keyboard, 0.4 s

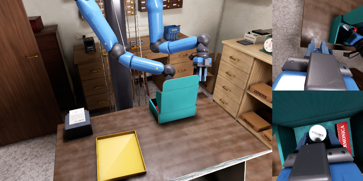R 187 655 795, 14 85 -51, -96 0 -27, 65. L 355 546 947, -6 89 -46, -94 -21 -27, 22. Base. Camera 1536, -3 54 84, 100 5 0

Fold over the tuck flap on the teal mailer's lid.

R> a20 r61 w14 L> a28 r19 s28 k2 e9 l11 z40
